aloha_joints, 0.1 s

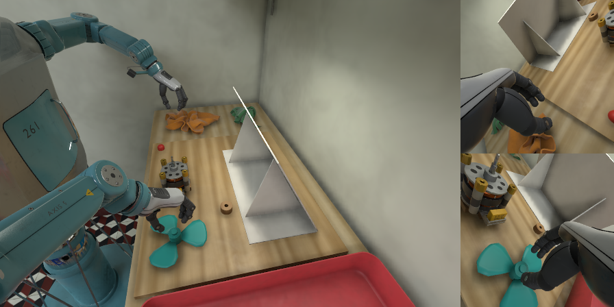R joints 87 61 -110 131 30 -53 69, 412 -191 88, 0 0 -100, 92 39 0, 40, tips 16 20 124, 24 75 125, 7 75 125. L joints 111 82 -118 128 64 -45 32, 429 308 167, 0 0 -100, -92 39 0, 32, tips 15 -23 124, 24 -70 125, 6 -70 125. Torso joints 319. Base. Camera 482 -548 547, 16 79 -60, 98 -20 1
[1.941, 1.437, -2.055, 2.231, 1.115, -0.792, 0.566, 0.33, 0.015, -0.023, 0.124, 0.024, -0.070, 0.125, 0.006, -0.070, 0.125, 1.519, 1.063, -1.926, 2.287, 0.531, -0.926, 1.210, 0.41, 0.016, 0.020, 0.124, 0.024, 0.075, 0.125, 0.007, 0.075, 0.125, 0.319, 0.000, 0.000, 0.000]

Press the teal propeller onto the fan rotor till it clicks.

[1.941, 1.437, -2.055, 2.231, 1.114, -0.792, 0.566, 0.33, 0.015, -0.024, 0.124, 0.024, -0.069, 0.125, 0.006, -0.070, 0.125, 1.502, 1.059, -1.927, 2.275, 0.511, -0.917, 1.216, 0.48, 0.016, 0.016, 0.124, 0.024, 0.077, 0.125, 0.007, 0.077, 0.125, 0.319, 0.000, 0.000, 0.000]
